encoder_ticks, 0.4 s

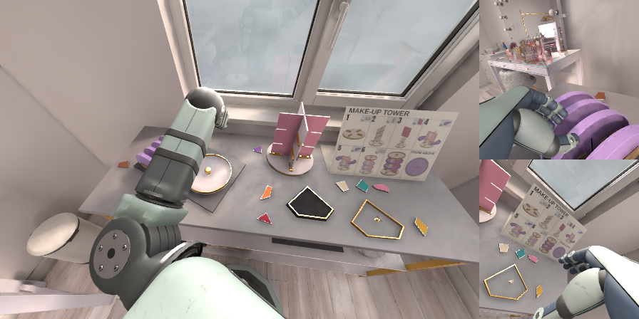R joints 162 44 57 105 77 -22 -34, 461 -245 389, 0 0 -100, 100 0 0, 81, tips 13 -10 103, 18 89 104, 3 90 105, -11 90 102. L joints 114 15 -18 75 69 -48 116, 361 580 142, -9 65 -76, 99 -3 -14, 25, tips 12 -20 104, 18 -58 106, 3 -58 106, -11 -59 103. Torso joints 673. Base. Head 34 50. Camera 115 47 622, 53 36 -77, 56 -83 0
3889,2547,2699,3238,2921,1801,1663,81,13,-10,103,18,89,104,3,90,105,-11,90,102,3345,2213,1838,2906,2829,1500,3368,25,12,-20,104,18,-58,106,3,-58,106,-11,-59,103,673,0,0,2048,2438,2617

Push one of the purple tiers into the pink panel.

3888,2543,2700,3237,2921,1801,1665,81,13,-10,103,18,89,104,3,90,105,-11,90,102,3343,2215,1837,2902,2827,1499,3367,25,13,-21,105,18,-58,106,3,-58,106,-11,-59,103,674,30,-55,2154,2438,2617
